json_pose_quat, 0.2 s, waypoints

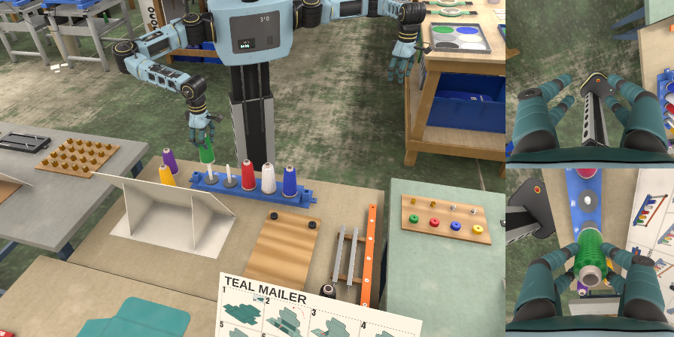R 396 -277 216, 0 0 -100, 84 -54 0, 26, tips 19 -20 130, 19 22 130, -19 21 130, -19 -20 130. L 399 474 353, 0 0 -100, 62 -78 0, 48, tips 19 32 131, 19 -32 131, -19 -32 131, -19 32 131. Base. Camera 1492 -284 968, -76 12 -64, 22 97 -7
{"right": {"position": [0.396, -0.277, 0.216], "rotation": [0.001, 0.877, 0.480, 0.001], "gripper": 0.026, "thumb": [0.019, -0.020, 0.130], "index": [0.019, 0.022, 0.130], "middle": [-0.019, 0.021, 0.130], "ring": [-0.019, -0.020, 0.130]}, "left": {"position": [0.399, 0.474, 0.353], "rotation": [0.001, -0.945, -0.328, 0.000], "gripper": 0.048, "thumb": [0.019, 0.032, 0.131], "index": [0.019, -0.032, 0.131], "middle": [-0.019, -0.032, 0.131], "ring": [-0.019, 0.032, 0.131]}, "base": [0.000, 0.000, 0.000]}

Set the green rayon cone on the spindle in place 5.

{"right": {"position": [0.396, -0.277, 0.213], "rotation": [-0.001, 0.877, 0.480, 0.006], "gripper": 0.011, "thumb": [0.018, -0.003, 0.124], "index": [0.021, -0.006, 0.117], "middle": [-0.017, -0.007, 0.118], "ring": [-0.017, 0.006, 0.118]}, "left": {"thumb": [0.018, 0.033, 0.131]}}
